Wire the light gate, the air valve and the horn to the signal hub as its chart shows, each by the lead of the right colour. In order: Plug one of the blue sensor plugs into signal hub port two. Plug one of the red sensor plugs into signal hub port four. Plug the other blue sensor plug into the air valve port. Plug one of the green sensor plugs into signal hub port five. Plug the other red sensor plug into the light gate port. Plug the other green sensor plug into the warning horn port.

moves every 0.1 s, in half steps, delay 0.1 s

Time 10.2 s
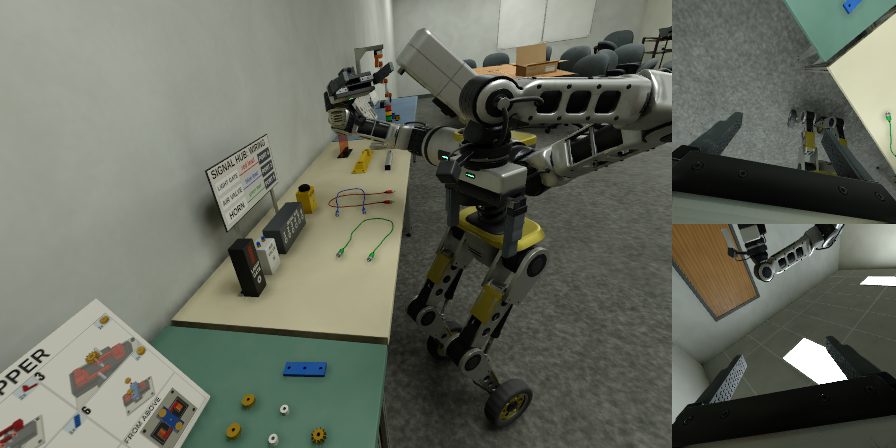C528 R513512452535463414590488542110e497560563 L549577366500600500459500591110e619536373

R362542551514532397500
R368574559516532396500e536546567
R381600570518532396500e541548565
R396624583520532396500e552542566
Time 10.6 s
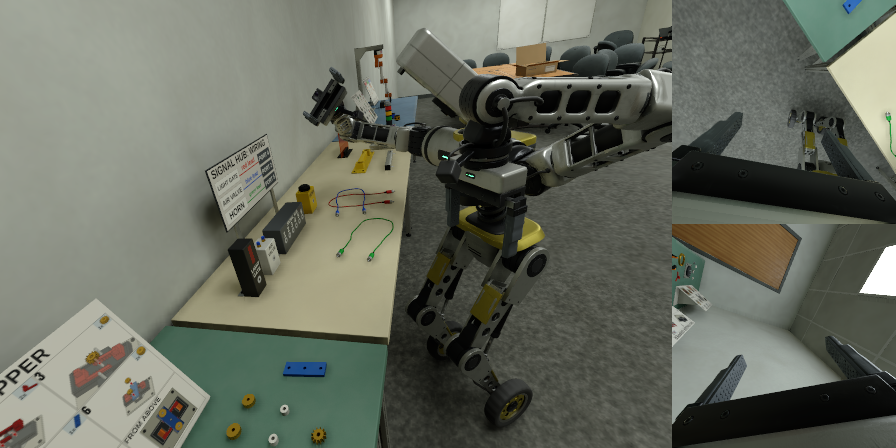C528 R480527467475470408551415514110e506574582 L549577366500600500459500591110e619536373

R416634597520532398500e562530567
R440634607518532400500e569516565
R469632609518532404500e573504560
R497624607519532410500e574496550
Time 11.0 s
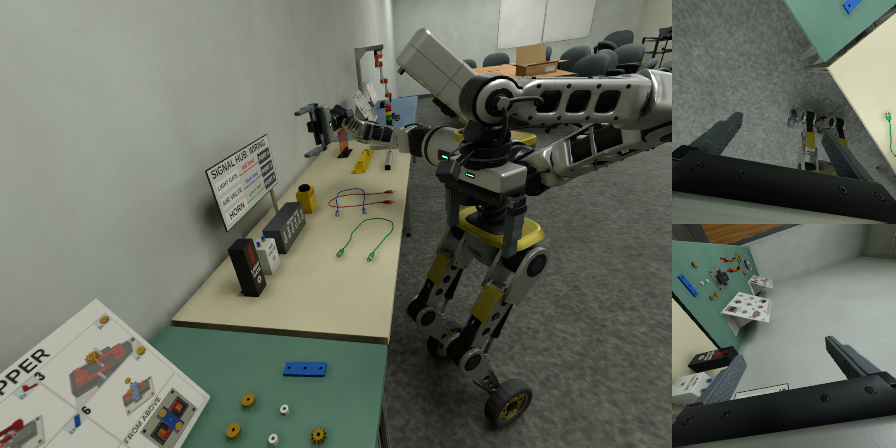C528 R466553487448509415487401498110e517578593 L549577366500600500459500591110e619536373

R524616600519528418500e572490542
R546604593520526422500e573480534 Le502500500
R563590585520524428500e568472527
R577580578525522432500e566462521
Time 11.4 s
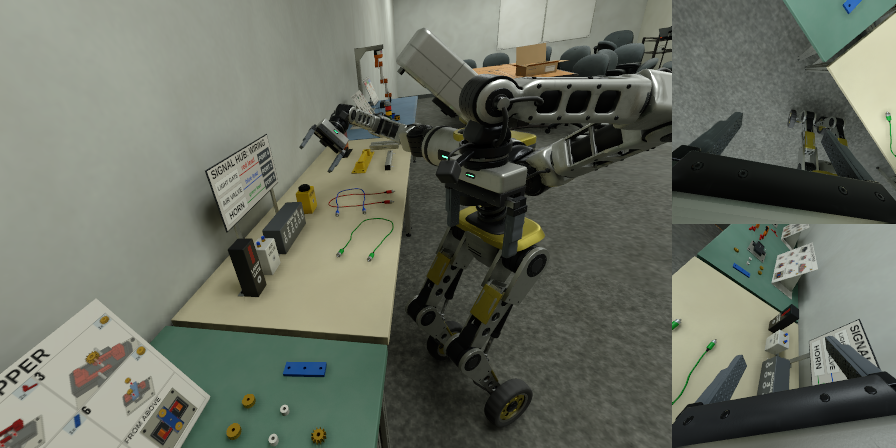C528 R473577508450552431432427495110e534576603 L549577366500600500459500591110e619536373

R582562568523518438500e555460512
R583550555522516444500e545466506
R580536550522514452500e540464503
R574524542521512458500e534464499
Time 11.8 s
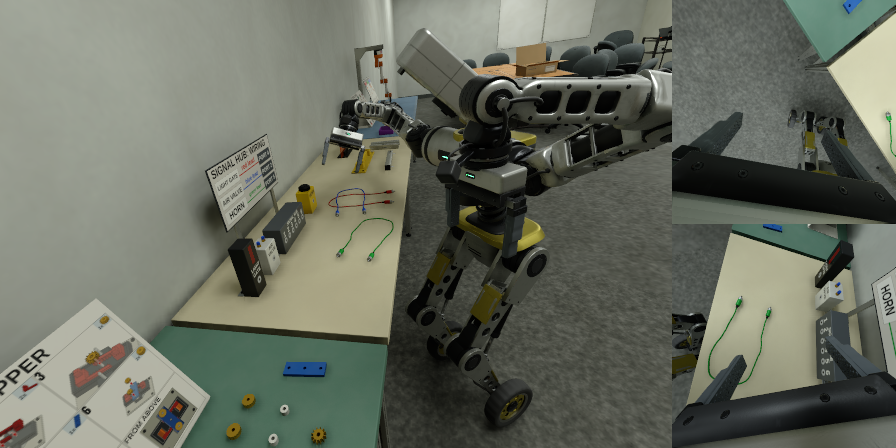C528 R494591524475583450405470498110e550565606 L549577366500600500459500591110e619536373

R567518535519510464500e528466496
R558512527516508469500e522474496
R548506520512506475500e516476495
R535504515511504481500e512478495
